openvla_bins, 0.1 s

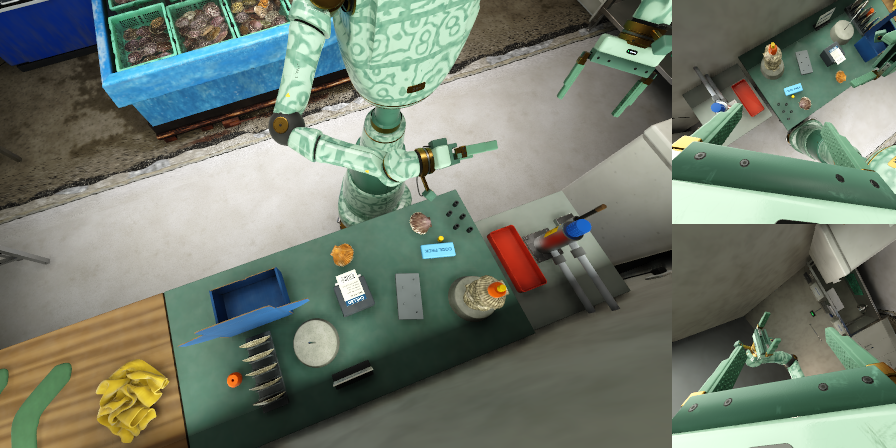R 346 -178 765, 98 -21 1, -3 -6 100, 110. L 572 -276 709, -19 72 67, -90 -40 17, 110. Base. Camera 1225, -3 -35 -94

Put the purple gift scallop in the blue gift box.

129 116 133 85 116 111 255 128 128 128 128 128 128 255 128 128 128
